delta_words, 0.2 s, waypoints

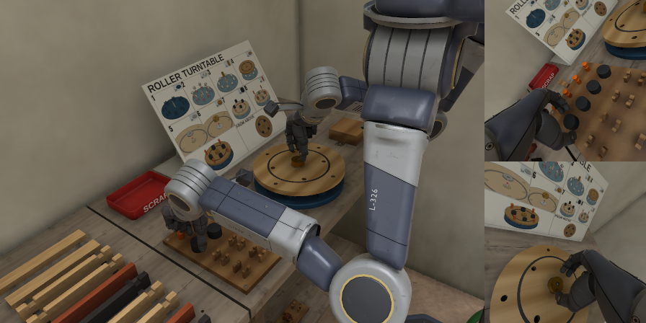R 92 522 861, -1 100 1, -21 -1 98, 37, tips 13 21 124, 24 72 125, 6 73 125, -10 41 60, -22 40 54. L -146 569 627, 0 100 0, 43 0 -90, 42, tips 15 -19 125, 24 -75 125, 7 -76 125, -10 -40 66, -21 -39 60. Base. Camera 1413, -5 53 85, 100 9 0

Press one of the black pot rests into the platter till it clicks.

R right 22 up 12 away 27 tipnear 1 ccw 8 open 5t501497500i500503500m500503500r500498504l501499504 L right 1 down 11 tipaway 0 close 11t500492500i500507500m500507500r500500499l500499500 B500500500
